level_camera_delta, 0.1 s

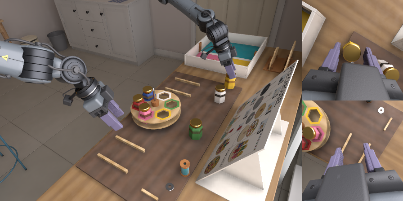R -152 450 493, 42 91 2, 6 0 -100, 50. L 318 550 863, 39 92 -11, -27 0 -96, 56. Base. Camera 1402, -6 62 79, 99 10 0

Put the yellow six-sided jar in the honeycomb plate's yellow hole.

R500500500 L500506500500500500500
